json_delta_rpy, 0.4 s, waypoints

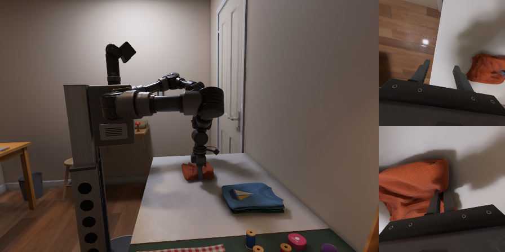R 446 -171 19, 1 6 -100, -15 -99 -6, 9. L 558 169 177, 0 0 -100, -19 -98 0, 58. Base. Camera 148 -1148 468, 24 95 -18, 97 -25 -2

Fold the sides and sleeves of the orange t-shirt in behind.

{"right": {"position": {"x": 0.0, "y": -1.5, "z": -2.6}, "rotation": {"roll": -0.7, "pitch": 0.2, "yaw": 0.0}, "grip": 0.06}, "left": {"position": {"x": 0.5, "y": -0.7, "z": -0.2}, "rotation": {"roll": -0.2, "pitch": 0.1, "yaw": 0.0}}}
